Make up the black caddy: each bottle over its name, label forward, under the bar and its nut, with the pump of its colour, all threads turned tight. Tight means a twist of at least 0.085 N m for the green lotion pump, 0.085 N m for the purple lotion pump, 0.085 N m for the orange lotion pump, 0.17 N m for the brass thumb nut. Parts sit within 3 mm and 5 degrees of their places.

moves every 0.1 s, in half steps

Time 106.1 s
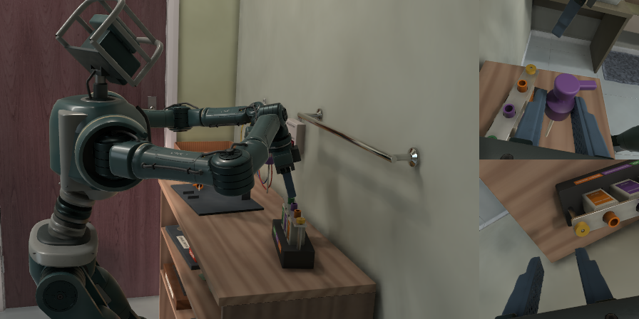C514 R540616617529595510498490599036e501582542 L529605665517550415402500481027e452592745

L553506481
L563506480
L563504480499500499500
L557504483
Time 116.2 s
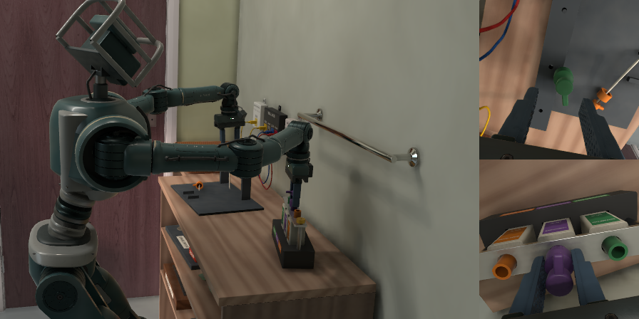C514 R547637658499600500499500600028e508587595 L496627801506600503409507459045e429579760

R500500500499604501500
R500500500500604500500
R500500500500606500500
R500500500499606501500
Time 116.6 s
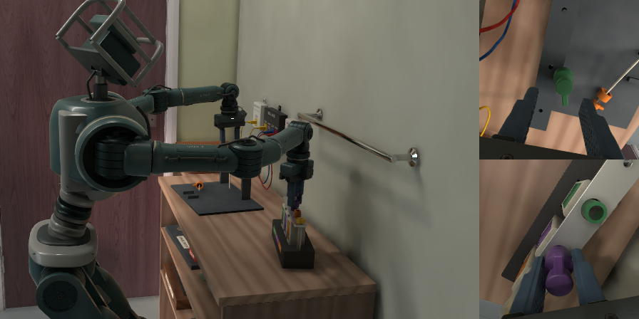C514 R547637658500600500571501571028e508587595 L496627801506600503409507459045e429579760

R499500501499604501500
R497500500501606501500
R499500499501606501500
R500500500500606503500
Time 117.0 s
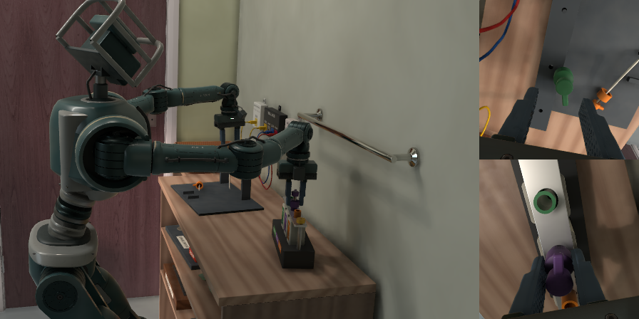C514 R547638658499600500600501499028e508588595 L496627801506600503409507459045e429579760

R499500501500604503500
R499500501500606503500
R497500500501606501500
R497500500501604501500
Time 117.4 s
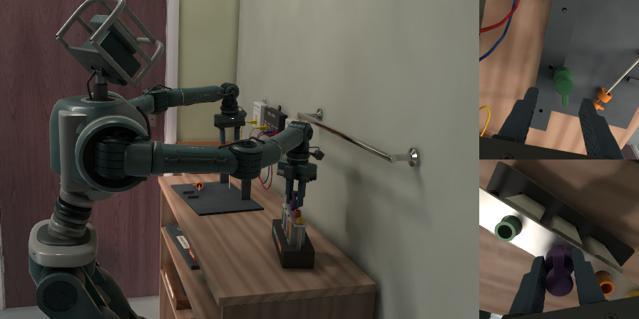C514 R547638658500600500569500427028e507588595 L496627801506600503409507459045e429579760

R499500501501606501500
R499500501501606501500
R499500501501604501500
R500500500501604501500
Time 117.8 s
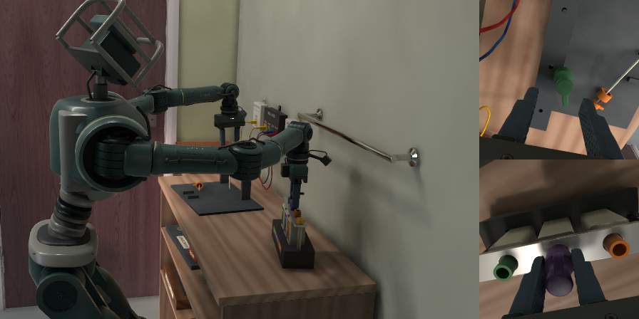C514 R547638658499600499497499400028e508589595 L496627801506600503409507459045e429579760

R501500501501606501500
R501500501501606501500
R499500501501606501500
R500500500501606499500
